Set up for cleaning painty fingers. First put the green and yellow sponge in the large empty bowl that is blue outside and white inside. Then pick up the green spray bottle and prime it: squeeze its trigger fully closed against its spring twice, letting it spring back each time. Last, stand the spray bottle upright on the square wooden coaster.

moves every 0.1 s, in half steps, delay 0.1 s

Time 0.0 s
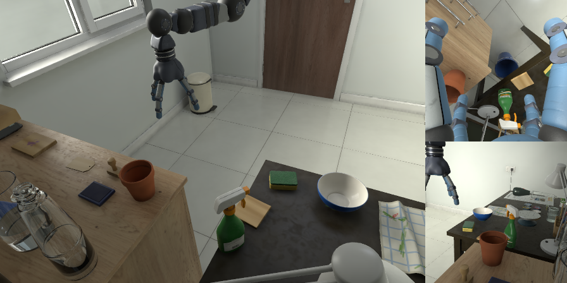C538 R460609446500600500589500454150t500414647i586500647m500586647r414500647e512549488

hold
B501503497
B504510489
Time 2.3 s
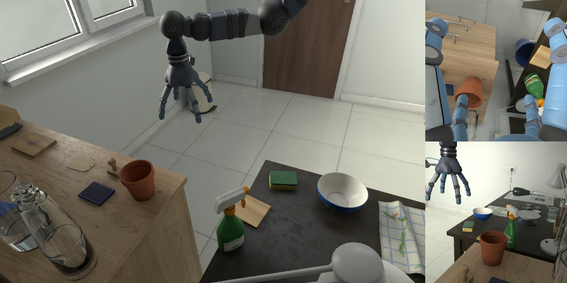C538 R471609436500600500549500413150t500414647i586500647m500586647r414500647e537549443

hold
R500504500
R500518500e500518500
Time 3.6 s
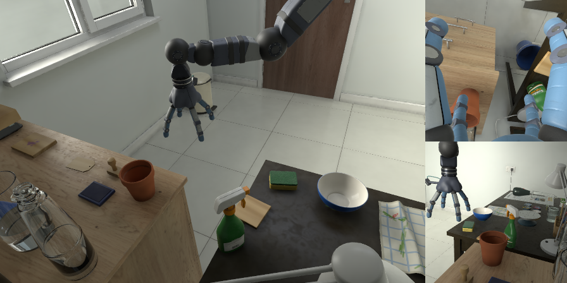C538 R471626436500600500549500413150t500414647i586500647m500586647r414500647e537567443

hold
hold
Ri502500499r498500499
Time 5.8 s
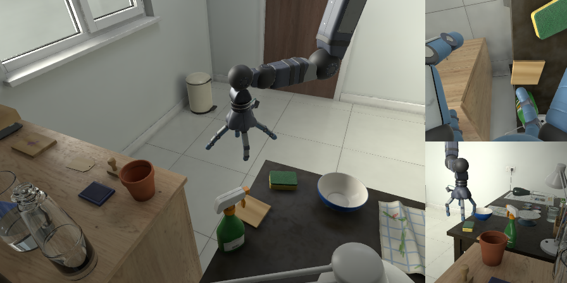C538 R517647427500600500513500401108t500435647i614500629m500559647r386500629e578586446

R595540482500522500500t500508500m500496500
R590540482500524500500t500508500m500497500
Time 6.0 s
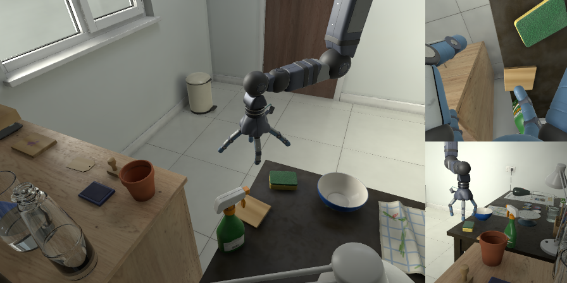C538 R527651425500600500504500400097t500440647i614500629m500553647r386500629e588587448

R589540483497522499500t500508500
R577536486498520501500t500502500i499500502m500489499r501500502
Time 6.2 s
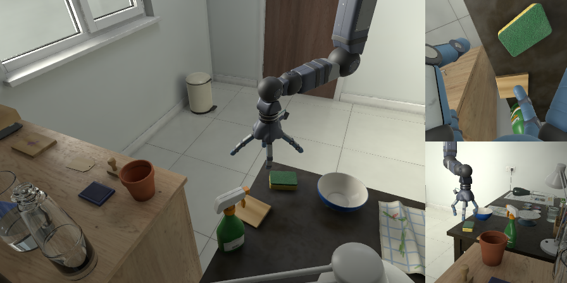C538 R537655423500600500495500400092t500445647i614500629m500553647r386500629e595587451

R561528489500516500500i500500501m500499500r500500501
R532514493t500501500
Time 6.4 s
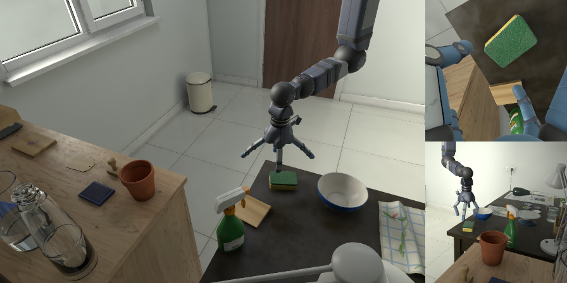C538 R545659422500600500488500401085t500447647i614500629m500548647r386500629e601586455

R510504498m500504500
hold
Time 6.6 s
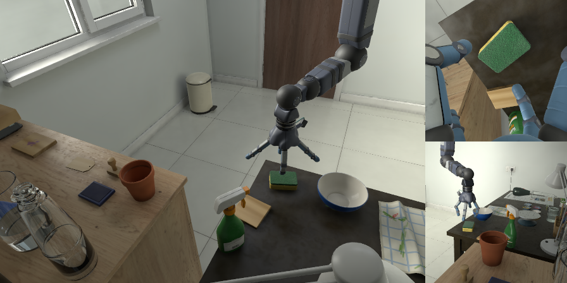C538 R548660421500600500486500401087t500447647i614500630m500550647r386500630e603586457

Ri502500498r498500498
R499502498i502500498r498500498
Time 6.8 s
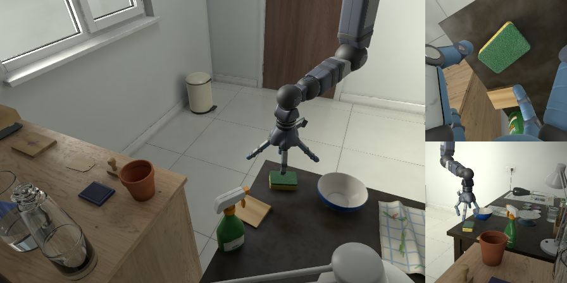C538 R548660421500600500487500401086t500448647i613500631m500551647r387500631e603586457

R508522492500488500500
R516544486500478500500
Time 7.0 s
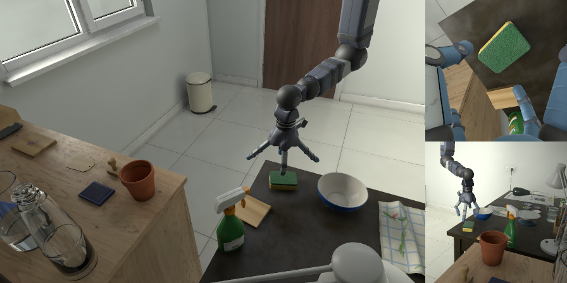C538 R548661421500600500488500401087t500448647i613500631m500551647r387500631e603586457

R514556487500480500500
R508560492500488500500
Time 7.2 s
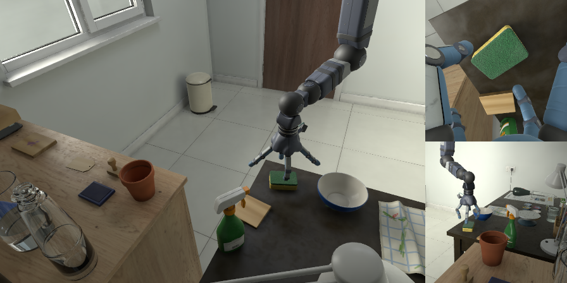C538 R550667419500600500497500400087t500448647i613500631m500551647r387500631e602586457

R503552497
R502542499i503500497r497500497
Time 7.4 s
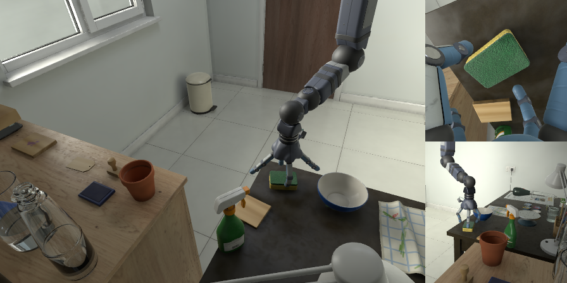C538 R551674418500600501500501400087t500448647i613500631m500551647r387500631e601586456

R500534500
R499526498
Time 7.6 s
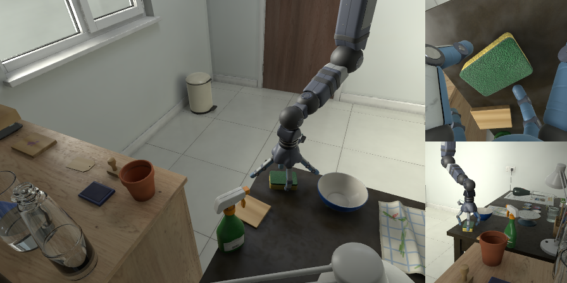C538 R551678418500600501500501400087t500448647i613500631m500551647r387500631e599587455

R500514500
hold
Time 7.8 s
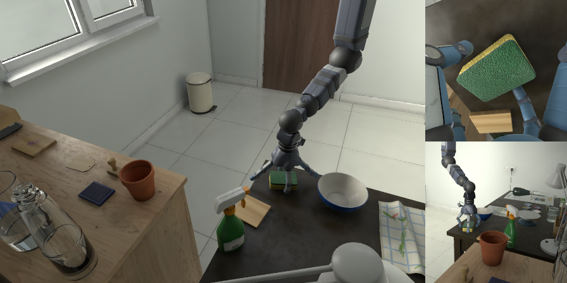C538 R551680418500600500500500400087t500448647i613500631m500551647r387500631e598587454

hold
hold
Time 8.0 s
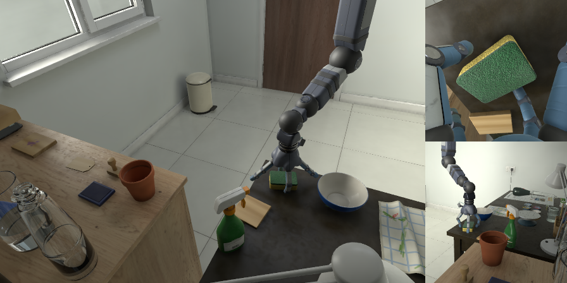C538 R551680418500600500500500400086t500448647i613500631m500551647r387500631e598587454

Rt500502500i502500498m500498500r498500498
R500500500t500505500m500495500
Rt500509500m500491500
Rt500511500m500489500
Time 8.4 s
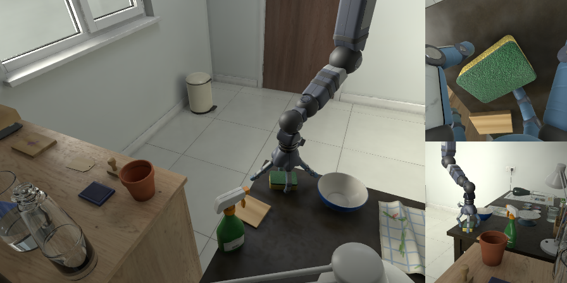C538 R551680418500600500500500400081t500451647i612500631m500548647r388500631e598587454

Rt500512500m500488500
Rm500489500
